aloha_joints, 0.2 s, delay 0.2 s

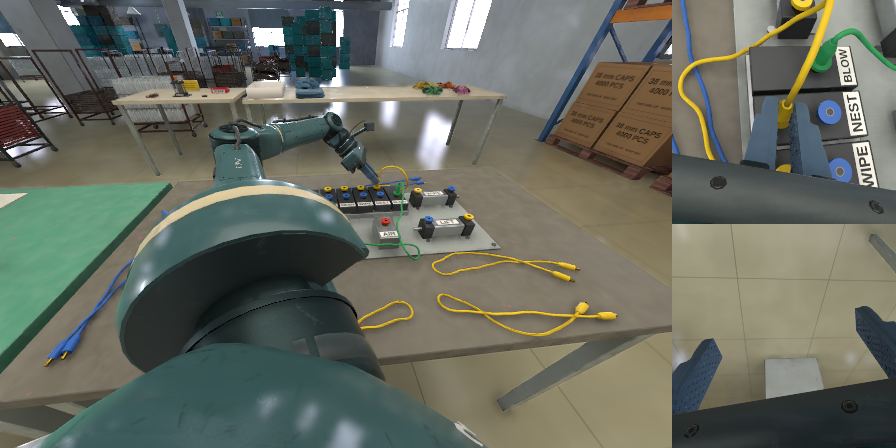R joints 118 93 -75 110 -82 112 -162, 333 -473 265, 34 1 -94, 0 100 1, 110. L joints 84 94 -89 65 135 -67 108, 418 624 86, 59 -37 -72, -53 -85 0, 11. Torso joints 261. Base. Head 68 39. Camera 59 77 420, 30 72 -63, 93 -38 0
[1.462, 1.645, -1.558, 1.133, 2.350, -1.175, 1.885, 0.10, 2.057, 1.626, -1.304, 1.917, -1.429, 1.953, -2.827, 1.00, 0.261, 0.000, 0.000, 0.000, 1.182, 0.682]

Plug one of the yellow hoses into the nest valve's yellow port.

[1.460, 1.644, -1.548, 1.139, 2.328, -1.183, 1.902, 0.00, 2.059, 1.620, -1.302, 1.913, -1.429, 1.958, -2.825, 1.00, 0.260, 0.000, 0.000, 0.000, 1.180, 0.682]
